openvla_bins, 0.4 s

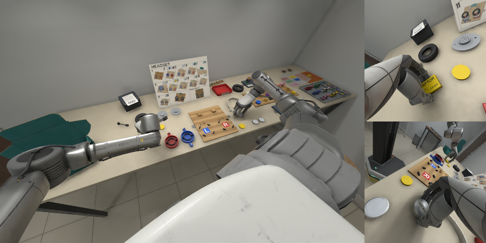R 400 -52 847, -2 65 76, -91 30 -28, 46, tips 12 13 134, 26 77 135, 7 73 136, -11 44 72. L -211 74 741, -1 64 77, 75 51 -42, 38, tips 13 -16 134, 26 -71 135, 7 -69 136, -11 -44 71. Base. Camera 628, 0 -65 -76

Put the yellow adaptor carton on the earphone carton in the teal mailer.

128 119 118 128 128 128 103 128 129 128 128 127 128 128 128 128 128 128 128 128 119 118 128 128 128 52 128 123 127 127 129 127 128 129 127 128 128 126 128 128 128
